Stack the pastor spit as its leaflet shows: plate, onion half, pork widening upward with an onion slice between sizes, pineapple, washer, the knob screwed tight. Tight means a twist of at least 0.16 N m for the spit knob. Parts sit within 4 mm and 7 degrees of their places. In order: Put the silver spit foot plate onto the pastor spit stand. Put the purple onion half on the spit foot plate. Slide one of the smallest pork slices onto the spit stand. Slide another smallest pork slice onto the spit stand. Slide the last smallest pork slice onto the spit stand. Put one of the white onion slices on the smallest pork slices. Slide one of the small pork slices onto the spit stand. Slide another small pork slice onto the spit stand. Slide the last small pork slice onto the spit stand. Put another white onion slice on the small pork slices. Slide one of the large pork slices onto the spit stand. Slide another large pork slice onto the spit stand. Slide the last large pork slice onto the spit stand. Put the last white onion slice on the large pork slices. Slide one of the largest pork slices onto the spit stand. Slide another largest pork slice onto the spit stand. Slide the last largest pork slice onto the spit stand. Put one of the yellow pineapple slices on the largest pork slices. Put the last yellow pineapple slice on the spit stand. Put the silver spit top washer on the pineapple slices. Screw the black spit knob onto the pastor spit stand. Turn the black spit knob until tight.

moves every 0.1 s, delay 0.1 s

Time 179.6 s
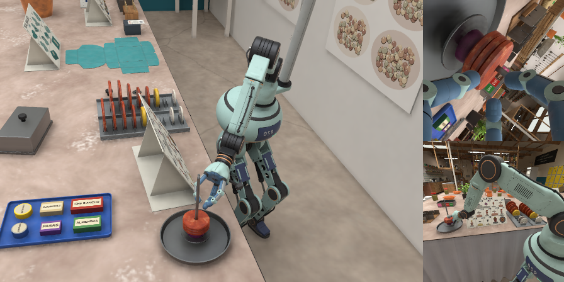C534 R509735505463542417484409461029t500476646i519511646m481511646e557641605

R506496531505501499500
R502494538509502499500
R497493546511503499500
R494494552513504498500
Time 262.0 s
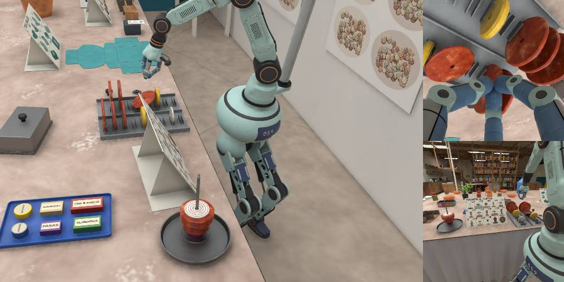C534 R439701672470595500411472465000t500491647i508504648m495503647e537605670

R500510512500503498500t500480506i517510505m481511506
R500519521501505495500t500447505i543525505m458524506
R500526530501507494500t500434499i558534499m444532500
R501531536501508493500t500455495i547527493m453527493
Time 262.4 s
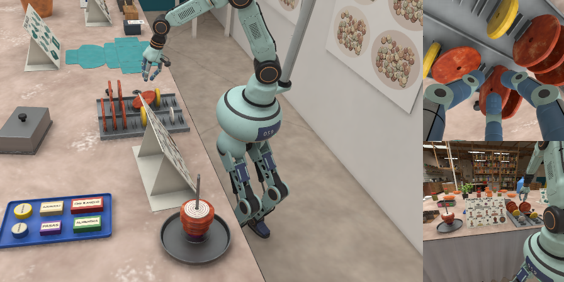C534 R439706677474596502408476468041t500469654i524514654m477514653e534607671

R501534539501509492500t500472492m471516492
R501534539501509493500
R501530535501507494500
R501524528500506495500t500498499m498501499
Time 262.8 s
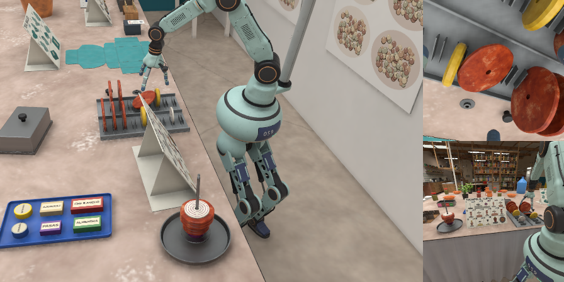C534 R440720694485599505403486480142t500418647i569540647m431540648e522612678

R501518521500505496500t500501500
R500512514501503498500
R500506506
hold
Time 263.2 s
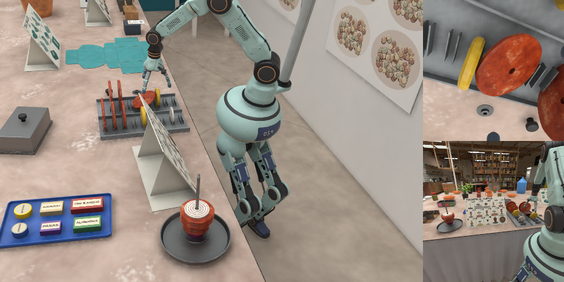C534 R441729704491599506401492487142t500417646i571541647m429541647e516617683

hold
hold
Rt500496498i506504497m494504497
hold
Ri506504497m495503497
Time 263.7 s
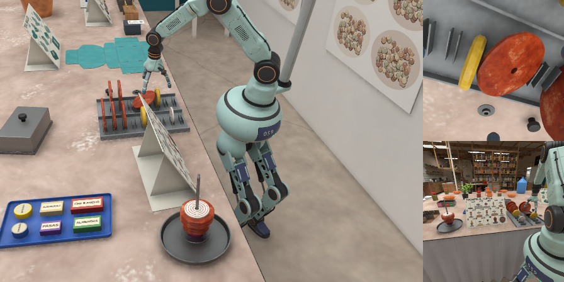C534 R441729704491599507401492487142t500416645i573542645m426543645e516617683

Rm497502498
hold
hold
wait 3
R499511501
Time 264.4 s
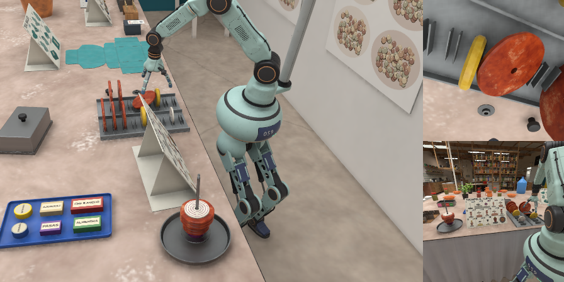C534 R441729704491599507401492487142t500413644i578545643m422545643e516617683

R499522502500501500500
R498529503
R498531503
R499528502
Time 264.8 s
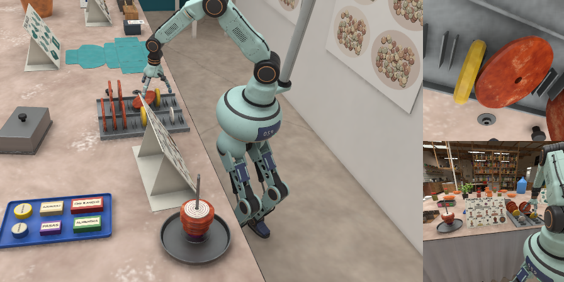C534 R440741705492599507401492488142t500413644i578545643m422545643e510622685

R500523500500500500500
R500518500
R500514500
R500508500
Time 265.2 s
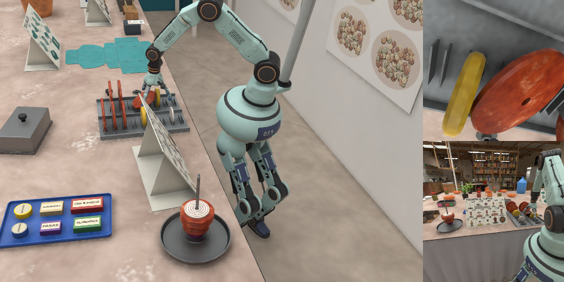C534 R440749705492599507401492488142t500413644i578545643m422545643e506627685

hold
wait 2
Ri496497501m505497502
Ri496497502m506496503
Ri495497502m506496502
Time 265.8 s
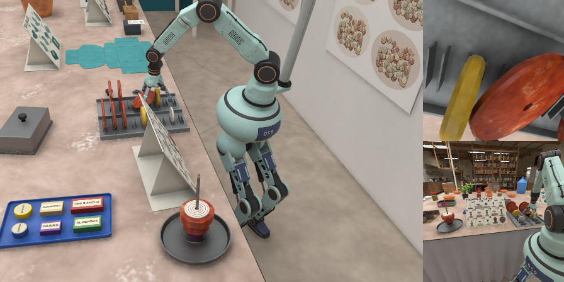C534 R440750705492599507401492488142t500413644i576544644m423545643e505627685

Ri494497502m505497502
Ri493497502m506497502
Ri492496503m508496503
Ri490495504m509496503
Ri487494504
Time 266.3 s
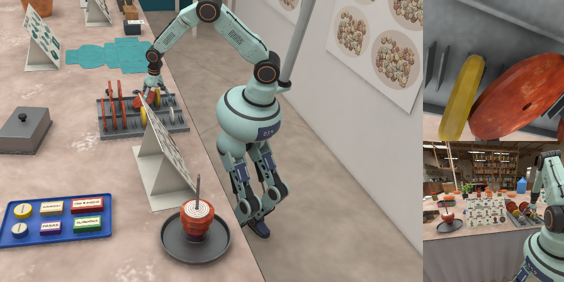C534 R440750705491599507401492488142t500414644i572541645m428540645e505627685

hold
Ri488495504m507498502
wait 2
R498494500
R495486499
R495477498
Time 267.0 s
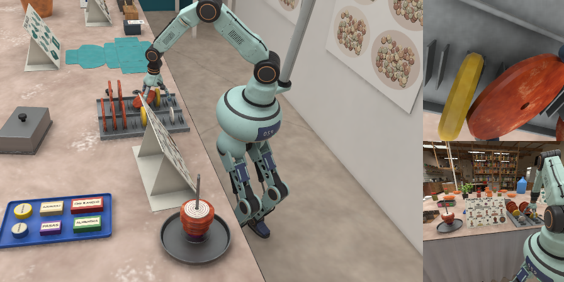C534 R439747705492599507401492488142t500414644i569538647m429540645e506626685

R496469498
R497462499
R499459499499500500500
R502458492497502501500
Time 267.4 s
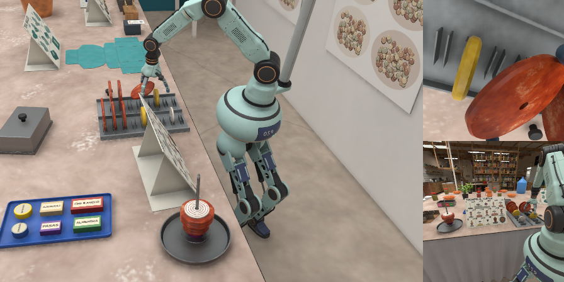C534 R438734704491599507401492488142t500414644i568537647m429539645e511622684

R505460482496504503500
R509464471494505505500
R511469463492506506500
R511469460491506507500
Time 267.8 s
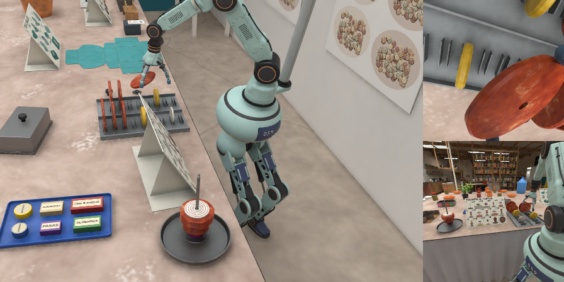C534 R441716692485599499401485497142t500414644i567537647m429539645e525611679

R511469459492504507500
R512470458493501506500
R512472457494499506500
R512473456494497506500
